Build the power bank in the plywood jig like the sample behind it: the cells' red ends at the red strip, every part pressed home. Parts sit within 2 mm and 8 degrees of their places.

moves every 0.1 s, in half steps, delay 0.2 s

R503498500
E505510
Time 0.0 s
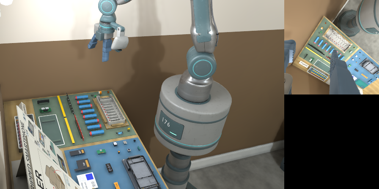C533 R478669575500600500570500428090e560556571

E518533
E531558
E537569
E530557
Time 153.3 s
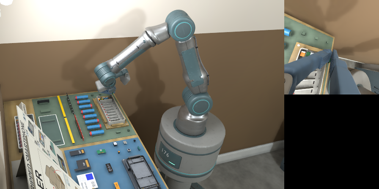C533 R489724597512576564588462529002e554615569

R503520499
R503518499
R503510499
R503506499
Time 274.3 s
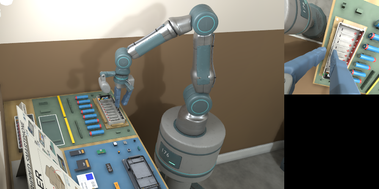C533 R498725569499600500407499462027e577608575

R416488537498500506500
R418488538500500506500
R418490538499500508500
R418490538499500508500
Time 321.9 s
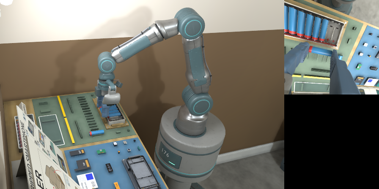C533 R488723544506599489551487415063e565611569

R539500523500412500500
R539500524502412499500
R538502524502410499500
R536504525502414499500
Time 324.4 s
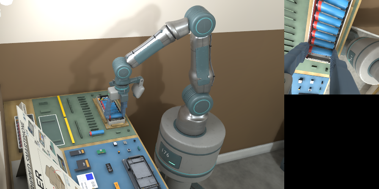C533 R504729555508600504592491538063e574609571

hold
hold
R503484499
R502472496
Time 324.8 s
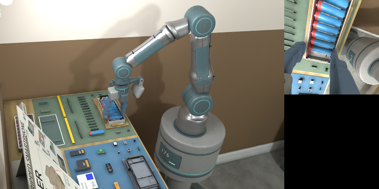C533 R504729555508600504592491538071e574609571

R488474482
R472484463
R455488442501500498500
R447486430
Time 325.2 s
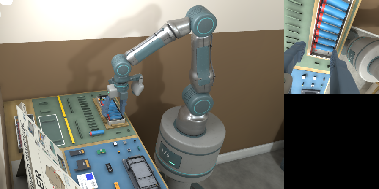C533 R502725552508600504592491538071e575609571

R444486425501500498500
R446486428
R454488440499500497500
R465492453
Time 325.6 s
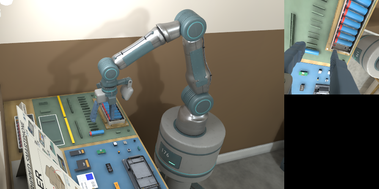C533 R489722535510599505592489538071e561613563

R477494467
R486494477
hold
R501498498
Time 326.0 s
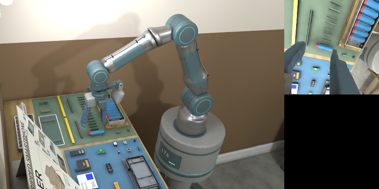C533 R483721528511599505592488538071e555616559

hold
hold
hold
R513522505
R524546510
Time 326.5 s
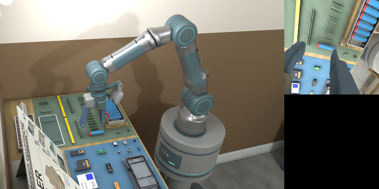C533 R483721527511599504592488538071e554617559

R522552509
R513542505
R506528502
R504516500
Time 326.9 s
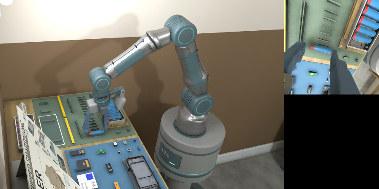C533 R486730529511599504592488538071e554617559

hold
hold
R502496501500500500489
hold
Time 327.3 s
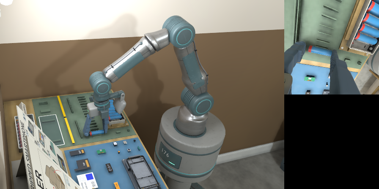C533 R486734529511599504592488538071e552618558

R502498501
hold
hold
R502498501500500500496
hold
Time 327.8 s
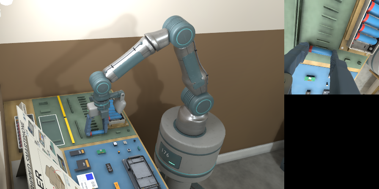C533 R486734529511599504592488538063e552618558

hold
R502494501
R504488502
R503462499
R506440502
R515450515
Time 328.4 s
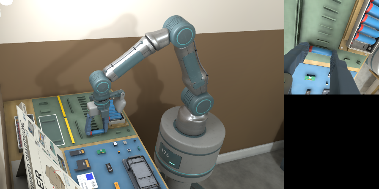C533 R486731529511599504592488538063e554617559

R529476529
R543490544
R554492553
R556494558
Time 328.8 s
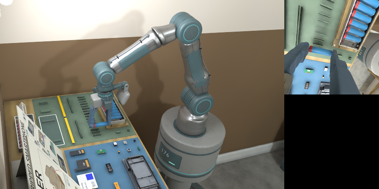C533 R491724534511599504592488538063e562613563

R555498555
R545502547
R535502536
R524502525
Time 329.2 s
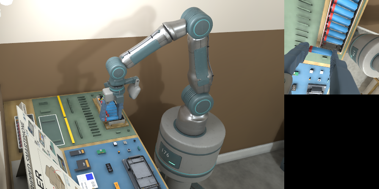C533 R502724546511599504592489538063e572610569

R519500517
hold
R506498502
R502498501
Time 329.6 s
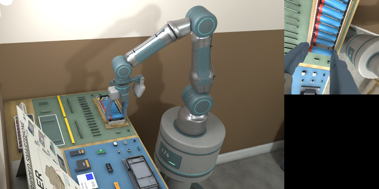C533 R506725550511599504592488538063e575609570

hold
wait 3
R502510501498502504500
R504520502498502506500
R504520502
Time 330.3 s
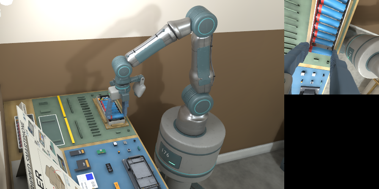C533 R506725550511599504592488538063e575609570

R504512500
R503506499
R502500501499500502510
R502498501499500502508
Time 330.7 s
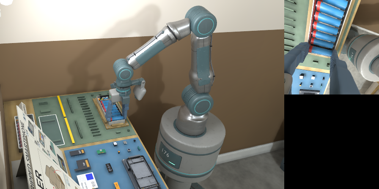C533 R506729550509600503592490537063e574609570

hold
hold
hold
hold
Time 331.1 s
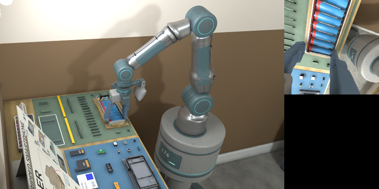C533 R506729550508600503592491537071e575609570

R502494501
R496490499
R468492489496500509500
R440500482493500517500
R453508488495500513500
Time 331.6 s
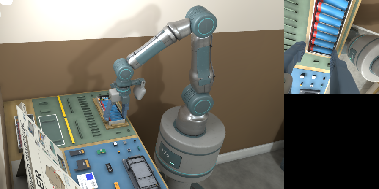C533 R503728549506600502592494538071e574609570

R483512495
R502520501
R504528500
R504532500502500501500
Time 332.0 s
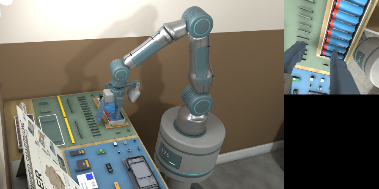C533 R497730547500600499593500538071e571610569

R504528500
R504510502
R503492503
R498488516
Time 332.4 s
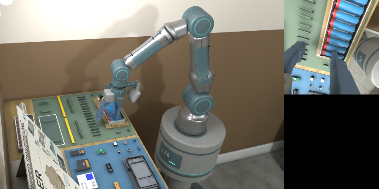C533 R497730547499600499593501538071e571610569

R492490529
R495502524
R501512509
R504522502
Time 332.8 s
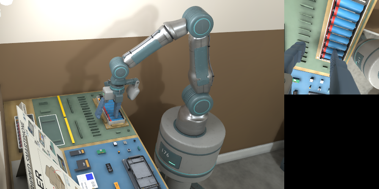C533 R495729551500600500593500538071e572610570

R504528500
R503530499
R503528499
R503510499
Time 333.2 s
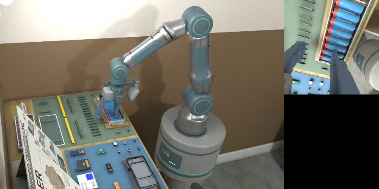C533 R495730551499600500593501538071e570610570

R503492503
R494488519
R488492534
R493502527
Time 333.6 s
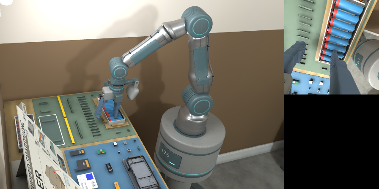C533 R495729553500600500593500538071e571610571

R498510510
R502520501
R503528499
R503532499
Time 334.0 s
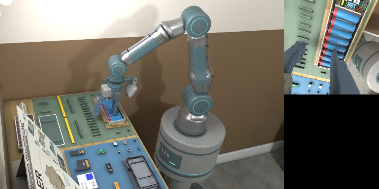C533 R493730557500600500593500538071e570610571

R504528500
R504510500
R503492503
R497488518
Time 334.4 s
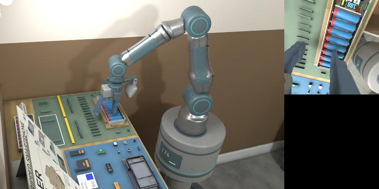C533 R493730557499600500593501538071e569610571

R491490533
R491502527
R498510510
R502520501
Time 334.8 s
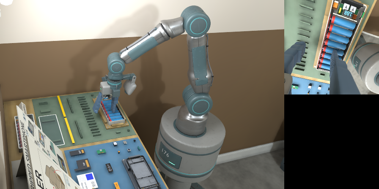C533 R492729561500600500593500538071e570610572

R503528499
R503530499
R503528499
R503510499
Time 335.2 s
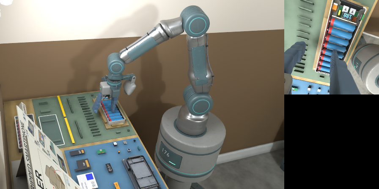C533 R491730562499600500593501538071e568610572

R501492503
R493488517
R489492532
R493502527
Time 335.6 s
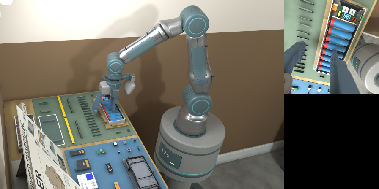C533 R491729562500600500593500538071e568610572

R500510511
R502520501
R503528499
R503532499
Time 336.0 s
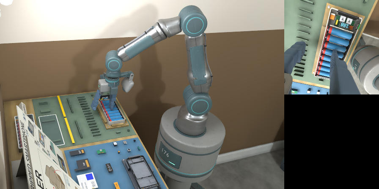C533 R489730566500600500593500538071e567611574

hold
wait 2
R503528499
R503510499
R501492503
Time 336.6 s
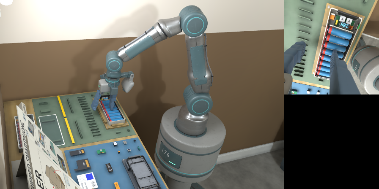C533 R489730566499600500593501538071e566611573

R494488519
R488492534
R491502527
R499510508
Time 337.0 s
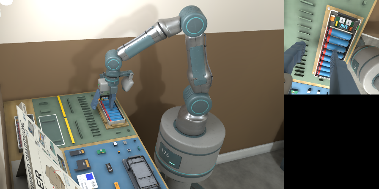C533 R488729569500600500593500538071e566611575

R503520499
R505528498
R503530497
R503528497
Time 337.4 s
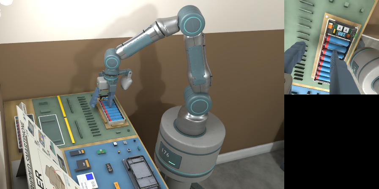C533 R487730572499600500593501538071e565611575

R503510499
R502492501
R495488517
R491490533
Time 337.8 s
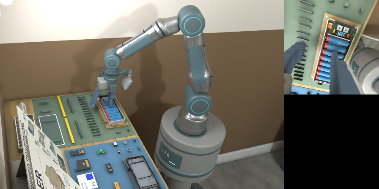C533 R487730572500600500593500538071e565611575

R493502527
R498510510
R502520501
R503528499
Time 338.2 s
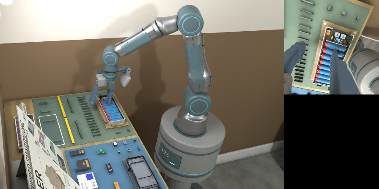C533 R485729576500600500593500538071e564611576

R503530499
R503528499
R504510500
R504492502
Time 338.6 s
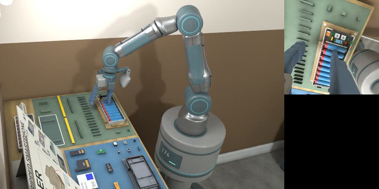C533 R485730576499600500593501538071e563612576

R498488514
R493490527
R495502522
R499512508
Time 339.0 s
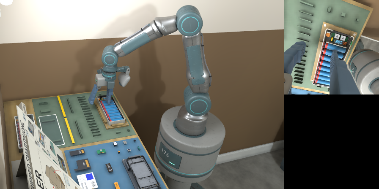C533 R484729579500600500593500538071e564612577

R501520498
R503528499
R503532499
hold
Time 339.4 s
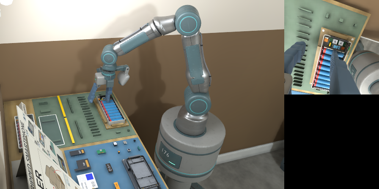C533 R483730581499600500593501538071e562612577

hold
R503520499
R503508499
R503498499
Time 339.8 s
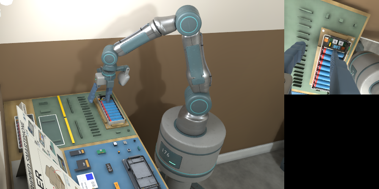C533 R483730581499600501593501538071e562612577

R503486499
R503476499
R501470498502500501460
R477476493514498503460
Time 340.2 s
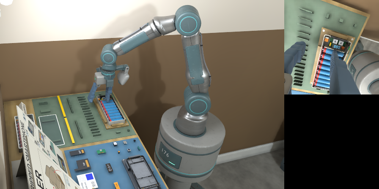C533 R483728580500600500593500538071e564612577

R449484488528494505460
R423488481543492505460
R407484479553492508472
R396486477556492512500
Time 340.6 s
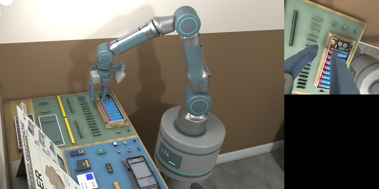C533 R473724578497598519591495540028e558614573

R394488476557494516500
R396494476558494518500
R400498476555496520500
R417500480545498519500
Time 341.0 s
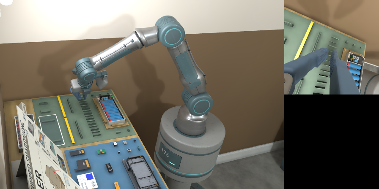C533 R453722573488584552590487541012e544621564

R436500486533498515500
R457498490524498510500
R474500493516498508500
R488508497508498505500
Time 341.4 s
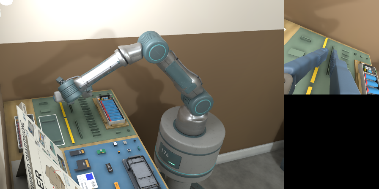C533 R435723569479562576591485538012e527637550

R497514501503500502500
R502512501
hold
hold
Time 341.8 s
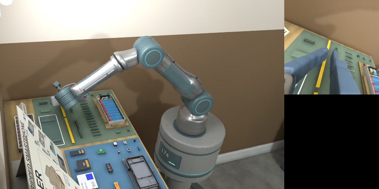C533 R433725568478558578592485537012e525640549

hold
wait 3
R495512511
R490528519
R492534516
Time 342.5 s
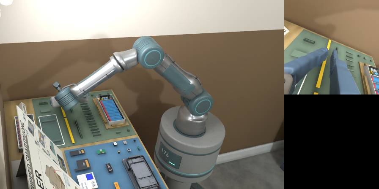C533 R433725569477558578592485538011e525640549

R499526504500498500500
R503518499
R503510499
R501504498
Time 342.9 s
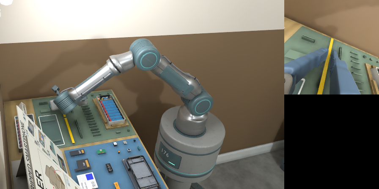C533 R431732571477558578591485538012e521643549

hold
hold
R503496499499500502497
hold
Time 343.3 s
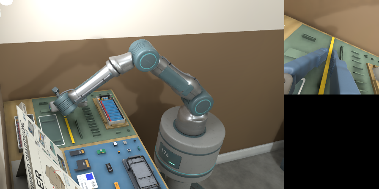C533 R431734571477558578591485538012e521644549

R502498501500500500500
R502498501500500500497
hold
hold
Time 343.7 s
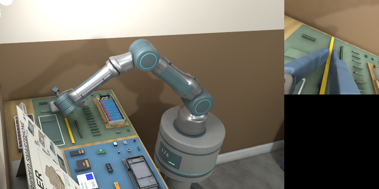C533 R431734571477559578591485538008e521643549

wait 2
R503494499
R503488499
R503472499
R503458499
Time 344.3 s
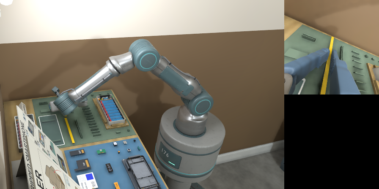C533 R431733571477559578591486538008e521643549

R503450499
R506452502
R523466501
R544482498
